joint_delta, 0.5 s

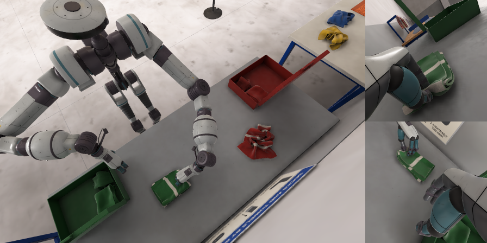R joints 77 79 -68 138 54 -67 52, 510 -282 990, -11 -2 -99, 97 20 -11, 56, tips 21 20 154, 30 96 155, 6 96 154. L joints 74 22 -59 67 102 -61 -68, 780 -51 849, 0 -30 -95, 0 95 -30, 5, tips 20 -42 153, 25 -67 154, 6 -67 154. Torso joints 499. Base. Camera 942 -53 1988, -38 20 -90, 58 81 -7

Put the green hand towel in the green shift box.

R500500500500500500500501t500500500i501500500m500500500 L534504482537461490577496t505468488i504522491m501512495 B500500500
